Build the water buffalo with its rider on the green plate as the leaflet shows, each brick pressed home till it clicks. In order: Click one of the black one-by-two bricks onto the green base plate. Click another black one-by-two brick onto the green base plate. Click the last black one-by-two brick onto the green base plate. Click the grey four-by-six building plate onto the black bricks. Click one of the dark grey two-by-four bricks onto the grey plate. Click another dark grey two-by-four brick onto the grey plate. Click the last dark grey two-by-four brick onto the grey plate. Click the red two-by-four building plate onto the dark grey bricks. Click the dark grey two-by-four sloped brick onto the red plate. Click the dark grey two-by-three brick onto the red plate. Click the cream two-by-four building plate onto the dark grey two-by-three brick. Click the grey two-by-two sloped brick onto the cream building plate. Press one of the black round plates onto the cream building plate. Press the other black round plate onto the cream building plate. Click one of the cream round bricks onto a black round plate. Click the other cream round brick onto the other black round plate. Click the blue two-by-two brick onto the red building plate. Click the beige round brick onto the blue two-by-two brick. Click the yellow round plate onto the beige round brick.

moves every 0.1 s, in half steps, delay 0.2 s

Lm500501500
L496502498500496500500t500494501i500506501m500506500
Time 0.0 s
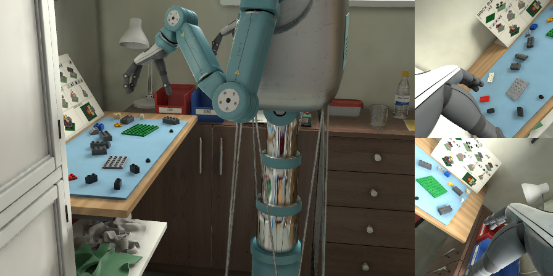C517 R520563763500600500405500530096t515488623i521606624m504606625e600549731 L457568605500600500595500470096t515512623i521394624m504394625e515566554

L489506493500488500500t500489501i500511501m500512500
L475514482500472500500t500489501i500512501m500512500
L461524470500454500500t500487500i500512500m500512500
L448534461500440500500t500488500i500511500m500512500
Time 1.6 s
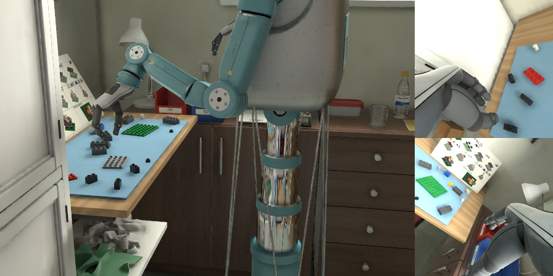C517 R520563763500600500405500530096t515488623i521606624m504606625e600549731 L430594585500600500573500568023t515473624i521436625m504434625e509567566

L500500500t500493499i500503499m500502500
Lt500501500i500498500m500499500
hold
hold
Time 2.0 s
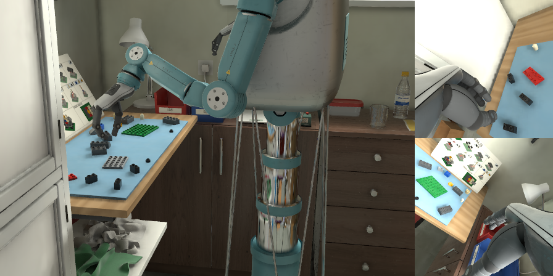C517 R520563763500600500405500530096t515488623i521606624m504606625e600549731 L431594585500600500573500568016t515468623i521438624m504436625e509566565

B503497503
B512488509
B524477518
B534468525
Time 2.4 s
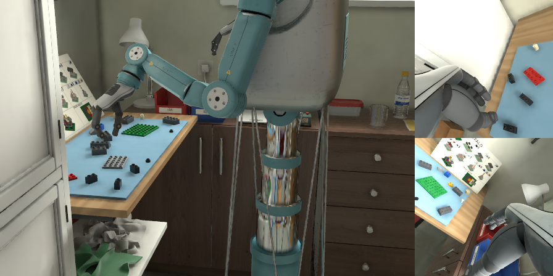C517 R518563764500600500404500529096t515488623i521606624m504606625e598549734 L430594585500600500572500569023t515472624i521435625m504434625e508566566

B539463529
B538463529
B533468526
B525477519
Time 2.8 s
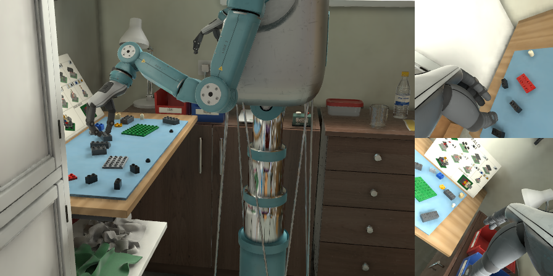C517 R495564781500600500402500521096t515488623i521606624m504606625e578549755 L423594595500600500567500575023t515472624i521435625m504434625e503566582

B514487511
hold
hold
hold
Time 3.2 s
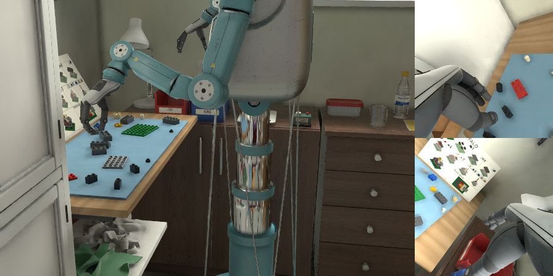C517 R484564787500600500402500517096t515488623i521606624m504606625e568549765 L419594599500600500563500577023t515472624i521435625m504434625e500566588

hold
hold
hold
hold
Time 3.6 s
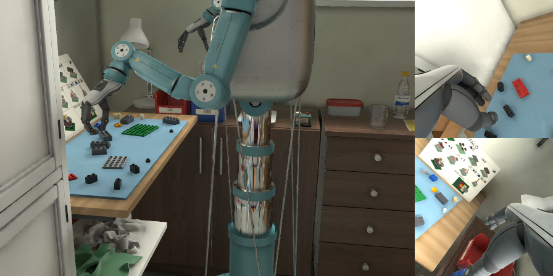C517 R485563787500600500402500517096t515488623i521606624m504606625e569549764 L420594598500600500564500577023t515472624i521435625m504434625e500566588

hold
hold
Re498504504 Le497506499
R500498500e497508507 L500498500e496512500
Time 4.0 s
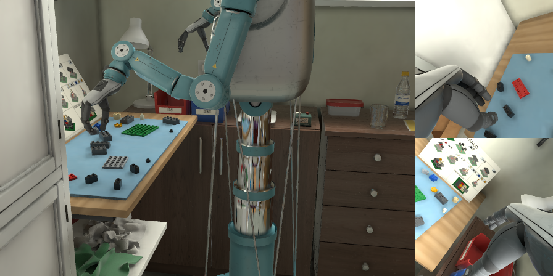C517 R485563787500600500402500517096t515488623i521606624m504606625e569549764 L420594598500600500564500577023t515472624i521435625m504434625e500566588

Re495512510 Le493518500
Re493514511 Le491520501
Re492518514 Le490524499
Re491518515 Le487526498
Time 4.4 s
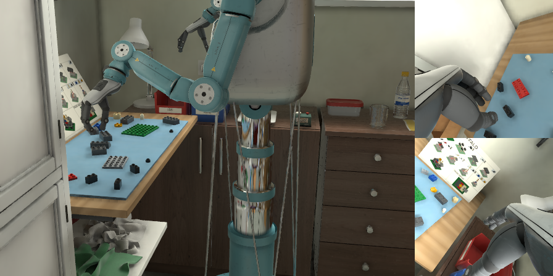C517 R485563787500600500402500517096t515488623i521606624m504606625e568552766 L420594598500600500564500577023t515472624i521435625m504434625e499570588

Re490522518 Le484530500
Re488522519 L500498500e482534502
R500498500e486524523 Le479536501
Re486524523 Le477536500
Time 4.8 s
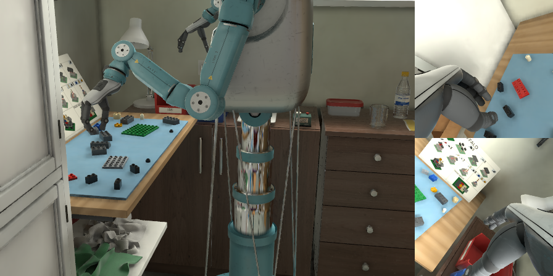C517 R485563787500600500402500517096t515488623i521606624m504606625e566556770 L420594598500600500564500577023t515472624i521435625m504434625e496576588

Re484524524 Le475536501
Re483524522 L498498501e482544532
Re483522522 Le490550567
Re483520522 Le493550584
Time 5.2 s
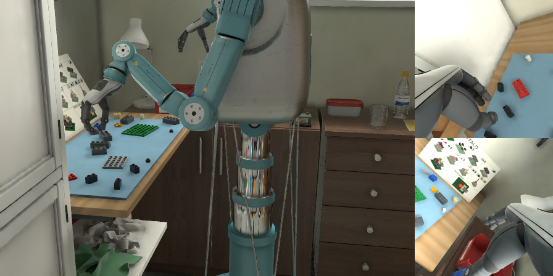C517 R485563786500600500402500517096t515488623i521606624m504606625e563561774 L420594598500600500564500577023t515472624i521435625m504434625e491584590

Re483520522 Le489544582
Re483520522 Le486538572
Re483518522 Le480532564
Re482518520 L500502500e479530557
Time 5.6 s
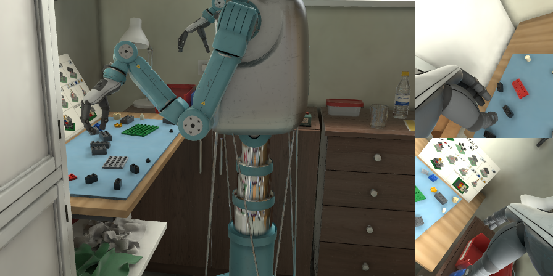C517 R485563787500600500402500517096t515488623i521606624m504606625e559566779 L420594598500600500564500577023t515472624i521435625m504434625e489594607

Re482516520 Le475528551
Re482516520 Le473526544
R500502500e484514517 L500500500e475520539
Re489510513 Le479514531
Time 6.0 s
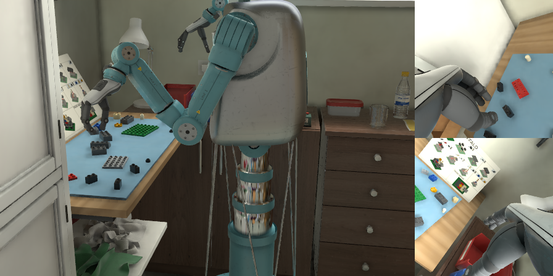C517 R485563787500600500402500517096t515488623i521606624m504606625e555569783 L420594598500600500564500577023t515472624i521435625m504434625e484599618

Re492508510 Le484510524
R500502500e493506507 L500502500e488508519
Re494506506 Le492506514
hold
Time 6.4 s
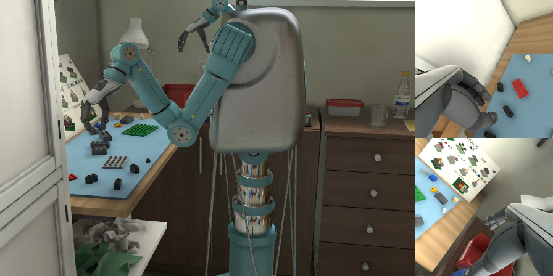C517 R485563787500600500402500517096t515488623i521606624m504606625e553571786 L420594598500600500564500577023t515472624i521435625m504434625e480602624

hold
hold
L494506494500492500500
L485512488500480500500e489500493
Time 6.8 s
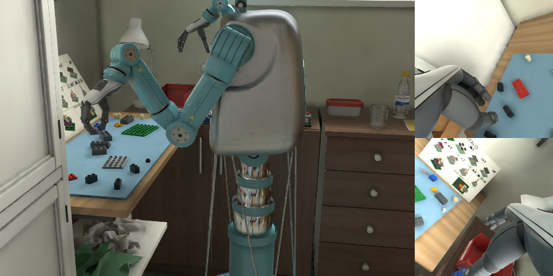C517 R485563787500600500402500517096t515488623i521606624m504606625e553571786 L420594598500600500564500577023t515472624i521435625m504434625e480602624

L473520475500464500500e478496483
L460528461500450500500e468490475
L449536451500438500500e460482473
L446542446500430500500e452474475
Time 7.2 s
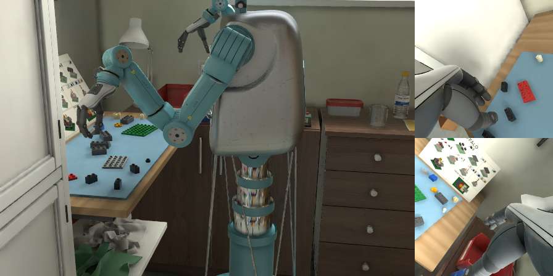C517 R485563787500600500402500517096t515488623i521606624m504606625e553571786 L414598593500600500543500590023t515472624i521435625m504434625e476601621

L445548445498426501500e447468474
L445554445499428503500e445462471
L449560451499436503500e448462464
L458560458499446503500e454462467
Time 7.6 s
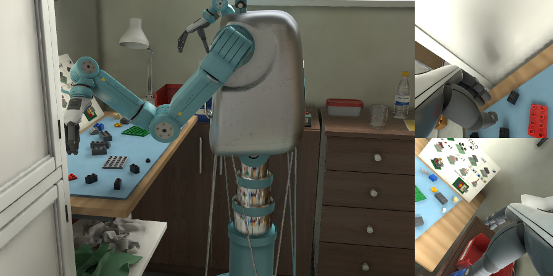C517 R485563787500600500402500517096t515488623i521606624m504606625e553572786 L403608582501600500493500600023t515472624i521435625m504434625e464594616

L473552472498464501500
L486538485500480500500
L494522494501492502500
L496512498
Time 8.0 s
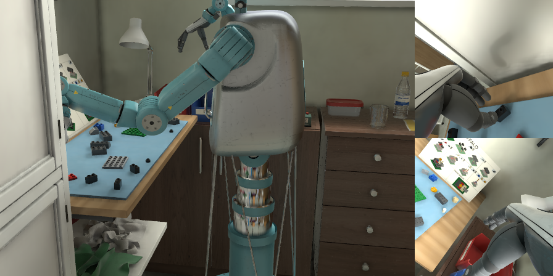C517 R485563787500600500402500517096t515488623i521606624m504606625e553571786 L397619576501600500464501593023t515472624i521435625m504434625e457588611

hold
L501504502500500500500
hold
hold
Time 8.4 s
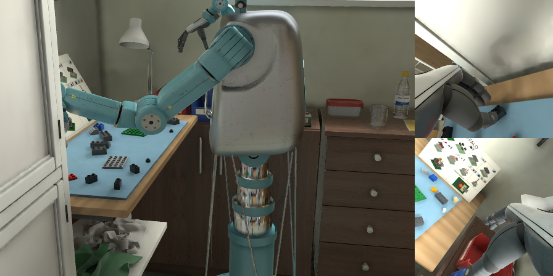C517 R485563787500600500402500517096t515488623i521606624m504606625e553571786 L396620575500600500463500593023t515472624i521435625m504434625e457588611

hold
L502518503
L505534504t500498500i500502500m500502500
L505532504t500496500i500504500m500504500
L501522502i500504500m500504500
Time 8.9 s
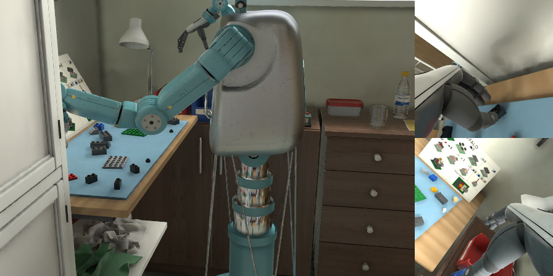C517 R485563787500600500402500517096t515488623i521606624m504606625e553571786 L397623576500600500463500593023t515472624i521435625m504434625e458589611

L500512500t500496500i500504500m500504500
L500506500t500497500i500504500m500504500
Lt500497500i500505500m500504500
Lt500501500i500501500m499500500
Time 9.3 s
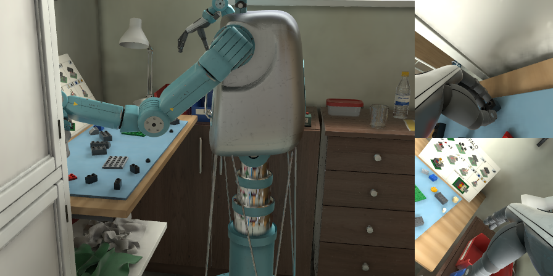C517 R485563787500600500402500517096t515488623i521606624m504606625e553571786 L397627576500600500463500593014t515468624i521439625m504439625e459590611

Lt500494498i500504498m500501499
Lt501486496i499507497m500503498
L500498500t502482494i499510496m501505498
L500486500
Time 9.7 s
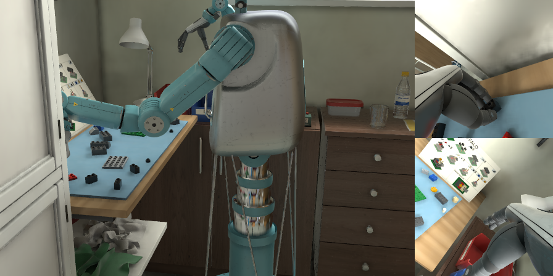C517 R485563787500600500402500517096t515488623i521606624m504606625e553571786 L397627576500600500463500593012t515468624i521441625m504440625e459590611

L501470506498504501500i500511496m500506498
L511458538498520501500e518518506
L523454575500536500500e537532526
L532460602502550499500e550536551
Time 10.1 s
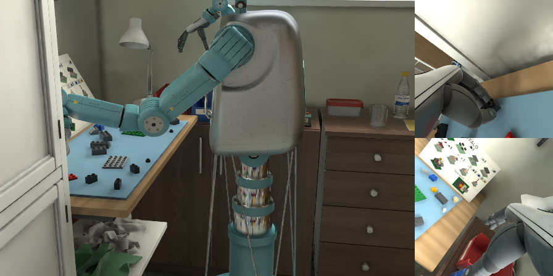C517 R485563787500600500402500517096t515488623i521606624m504606625e553571786 L397623577500600500466500594010t515466624i521441625m504440625e461591612

L535468615501556497500e556532562
L534476617499558498500
L534482617500558500500
L533488608500552500500e550520533
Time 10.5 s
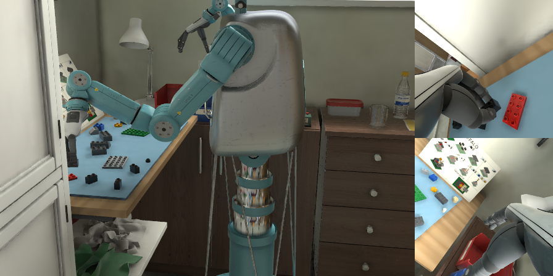C517 R485563787500600500402500517096t515488623i521606624m504606625e553571786 L404615599500600500502500600010t516466624i522441625m504440625e472598623

L521494569502532499500e530512515
hold
L499502503
hold
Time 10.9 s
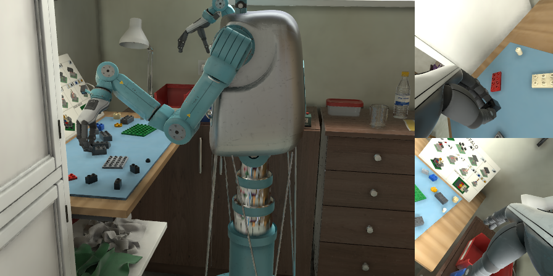C517 R486563787500600500402500517096t515488623i521606624m504606625e553571786 L409612617499600500532501595010t516466624i522441625m504440625e479601627

L500500500
L499500498500502500500
L491500494500508500500e494504483
L484500489499518498500e489506462
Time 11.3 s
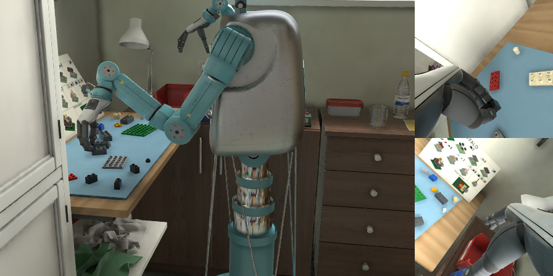C517 R485563787500600500402500517096t515488623i521606624m504606625e553572786 L409613617500600500532500595010t516466624i522441625m504440625e479601627

L476498491499536498500e485510441
L473498505500554500500e485512422
L481498530501566502500e491512421
L492498556502574499500e503510447
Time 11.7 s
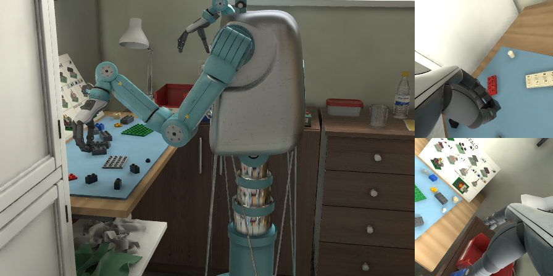C517 R485563787500600500402500517096t515488623i521606624m504606625e553572786 L405612616500600499549500587010t516466624i522441625m504440625e476603616

L504498580502576499500e511510479
L513498595502576499500e514508496
L522500606502572499500
L527500613503568501500
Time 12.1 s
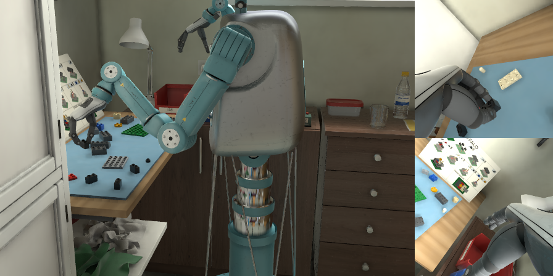C517 R485563787500600500402500517096t515488623i521606624m504606625e553572786 L404612629500600499586500550010t516466624i522441625m504440625e477605609

L531500619503564501500e495498503
L536502624501562502500e471486483
L539506626500558500500e453476477
L545508627502552499500e446466488
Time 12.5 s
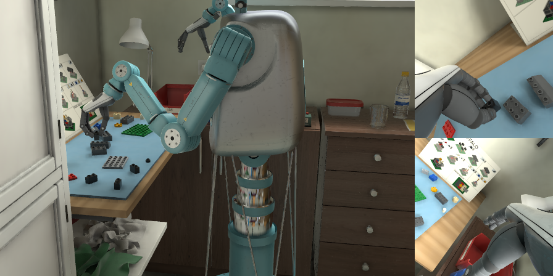C517 R485563787500600500402500517096t515488623i521606624m504606625e553572786 L410612653500600499600500504010t516466624i522441625m504440625e476604609

L549510630503546498500e447460505
L552514628503540498500e465468531
L557518627502532499500e490480560
L561520627502522499500e493478570
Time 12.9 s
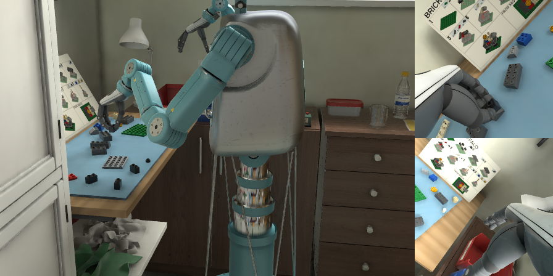C517 R485563787500600500402500517096t515488623i521606624m504606625e553571786 L420614679499600499595500468010t516466624i522441625m504440625e466597611

L561524615503508501500e487468567
L556528595503496501500e485464560
L542524566503490501500e491470547
L528518539502488499500e495480534
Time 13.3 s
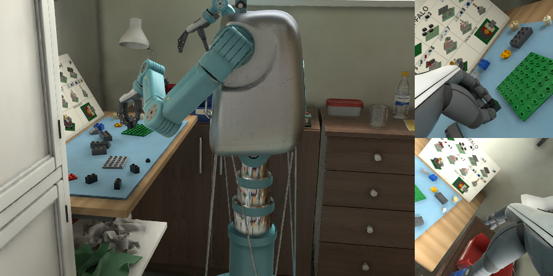C517 R485563787500600500402500517096t515488623i521606624m504606625e553571786 L432619704500600499590500456010t516466624i522441625m504440625e464591625

L516510518502490499500t500484495m501506497e494486518
L507506507e493490507
L502502503502498499500e492490502
L500500500500498500500e491490501
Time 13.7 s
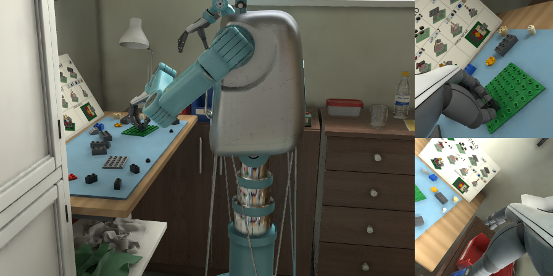C517 R485563787500600500402500517096t515488623i521606624m504606625e553572786 L438623711500600500593500463010t515466624i522441625m504440625e463587629

hold
L500500500
hold
hold
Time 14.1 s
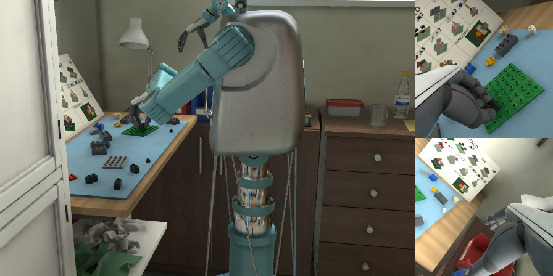C517 R485563787500600500402500517096t515488623i521606624m504606625e553572786 L438623711500600500593500464010t515466624i522441625m505440625e462586629

L498504497500496500500
L497508495500494500500e493494497
Le489488497
L497504499500498500500
L499506498e492490498
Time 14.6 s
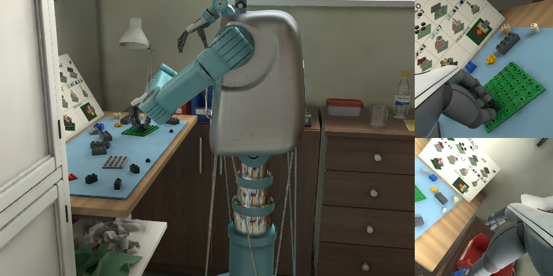C517 R485563787500600500402500517096t515488623i521606624m504606625e553571786 L438624711500600500594500467010t515466624i522441625m505440625e461585629

L502508499t502484494e489490497
L499508498e489490497
L499512498e493494497
L501518497e493494497
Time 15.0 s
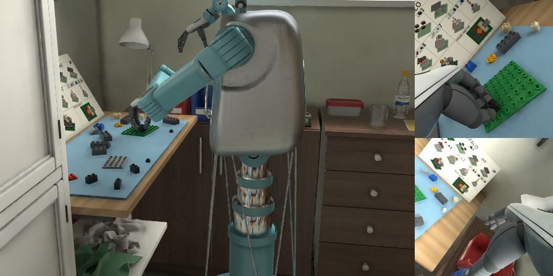C517 R485563787500600500402500517096t515488623i521606624m504606625e553572786 L438625711500600500594500467010t515466624i522441625m505440625e459583629

L501520497e495496499
L501520497e499500498
hold
hold
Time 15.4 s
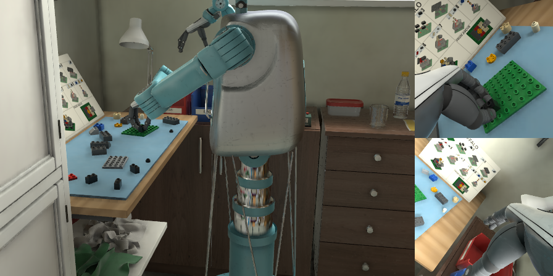C517 R486563786500600500402500517096t515488623i521606624m504606625e553572786 L437625711499600501594501467010t515467623i522442625m505441624e457581629

hold
L501510497
L500502500e491490501
L500496500e487482501
L500490500e488480500
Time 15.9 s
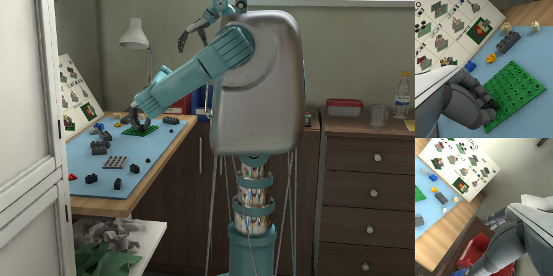C517 R486563787500600500402500517096t515488623i521606624m504606625e553572786 L438625711500600500594500467010t515467623i522442625m505441624e457580629

Le490482499
hold
L500498500
hold
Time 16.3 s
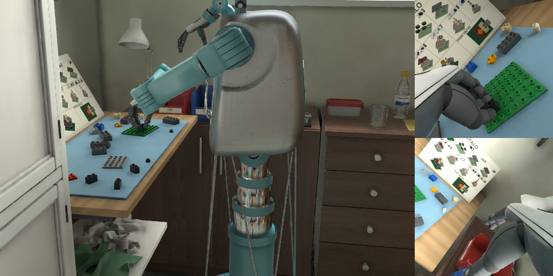C517 R485563787500600500402500517096t515488623i521606624m504606625e553572786 L438623711500600500594500467010t515467623i522442625m505441624e454577629

hold
hold
L500504500501500502500
L499508498
L499508498501502502500
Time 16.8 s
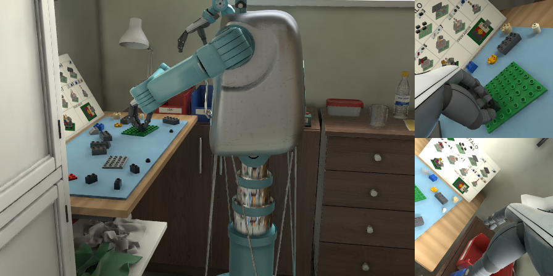C517 R485563787500600500402500517096t515488623i521606624m504606625e553571786 L437623711500600500594500467010t515467623i522442625m505441624e455577629

L500508500
L500510500
L500512500
L501514497
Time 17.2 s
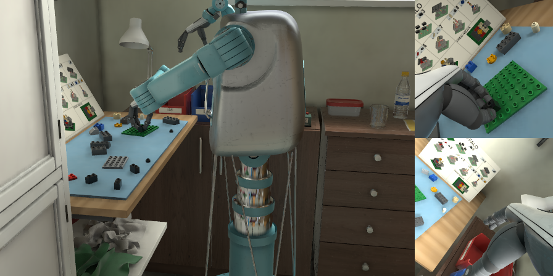C517 R485563787500600500402500517096t515488623i521606624m504606625e553571786 L437625711499600501594502466010t515467623i522442625m505441624e455578628

L501516497e499500498
hold
hold
L500506500t501488497i499508498m500504499
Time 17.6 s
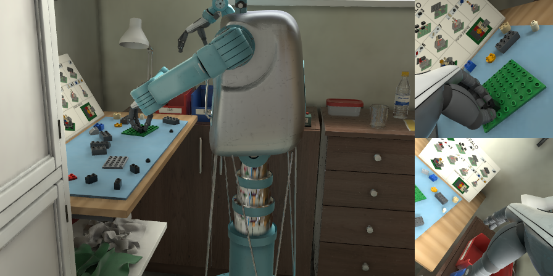C517 R486563786500600500402500517096t515488623i521606624m504606625e553571786 L437626710498600501594502466010t515467623i522442625m505441624e455577628

L500500500t500496499i500503499m500501500
L500498500t500501500i500499500m500499500
L500494500t500501500
L500484500499500498500t500502500i500498500m500498500
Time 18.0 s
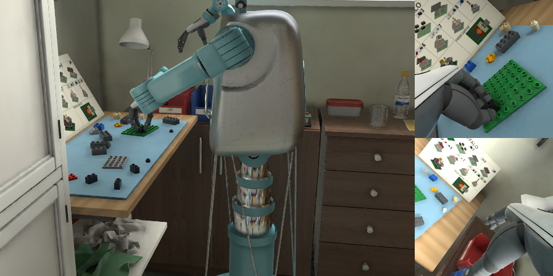C517 R485563787500600500402500517096t515488623i521606624m504606625e553572786 L437625710499600501594502466012t515468624i522441625m505440625e454577628

L495472496
L476460468499498498500e471470471
L455452434499494498500t500502500i500497500m500498500e455456438
L454454402499492498500i500496500m500497500e456464409
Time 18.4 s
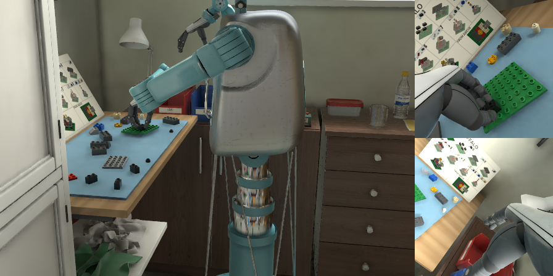C517 R485563787500600500402500517096t515488623i521606624m504606625e553572786 L437621710500600500594500466016t515470624i522439625m505438625e452574626

L466462383500492500500e469482392
L478472373500490500500m500498500e482492382
L483480369499490498500i499499500e494492379
L488488369499490498500e506490379
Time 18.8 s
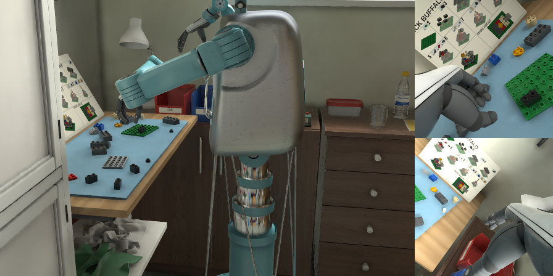C517 R485563787500600500402500517096t515488623i521606624m504606625e553572786 L428612688499600500596501471021t515471624i522435625m505435625e445569605

L490492368499490498500e516490377
L494496368499490498500t500501501e527486376
L496498367497490499500e539482376
L499500367498490501500e553478376
